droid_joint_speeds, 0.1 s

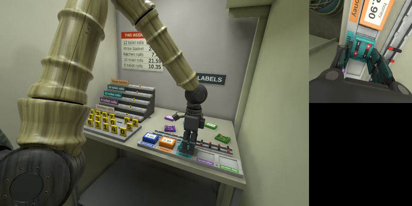R joints 156 10 -72 128 33 -39 -148, 265 -674 890, 0 0 -100, 77 -63 0, 51. Torso joints 467. Camera -212 -368 1249, 92 -26 -30, -26 -96 4

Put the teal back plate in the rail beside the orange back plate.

[0.00, 0.04, 0.04, 0.00, 0.00, 0.05, -0.02, 0.63, -0.001]
